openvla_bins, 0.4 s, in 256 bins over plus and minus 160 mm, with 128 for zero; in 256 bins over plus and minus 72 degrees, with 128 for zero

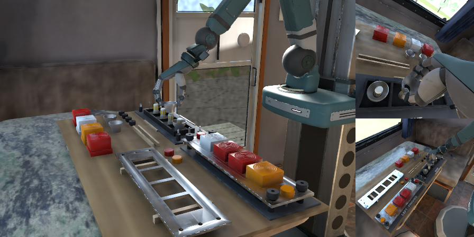R -24 -53 1064, -2 100 10, -100 -2 4, 40, tips 15 19 124, 24 74 125, 6 74 125. Base. Camera 681, 0 -95 -30

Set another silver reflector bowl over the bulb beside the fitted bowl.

129 128 129 128 128 128 66 128 128 128 128 128 128 128 128 128 128 128 128
